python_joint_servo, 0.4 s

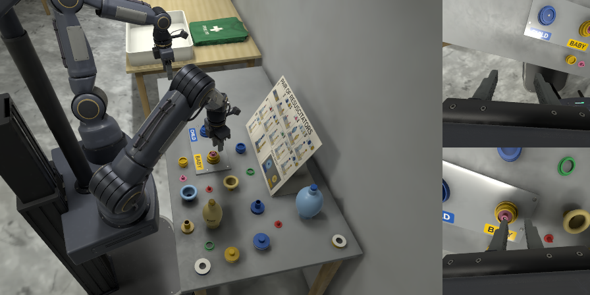R joints -25 57 4 90 -30 46 41, 464 22 830, 1 0 -100, 17 -99 0, 27. L joints -10 7 -20 106 -19 65 -7, 385 322 1023, 0 0 -100, -8 -100 0, 60. Torso joints 507. Base. Camera 94 -796 1749, 30 63 -72, 90 -44 -1
right.servo_j([-0.431, 0.999, 0.068, 1.578, -0.532, 0.796, 0.719])
right.gripper.move(0.027)
left.servo_j([-0.173, 0.114, -0.348, 1.848, -0.337, 1.142, -0.121])
left.gripper.move(0.060)
torso.move(0.507)
base.move(0.000, 0.000, 0.000)

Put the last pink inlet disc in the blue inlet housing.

right.servo_j([-0.266, 0.863, 0.078, 1.581, -0.547, 0.847, 0.569])
right.gripper.move(0.038)
left.servo_j([-0.258, 0.200, -0.273, 2.094, -0.387, 0.889, -0.030])
left.gripper.move(0.027)
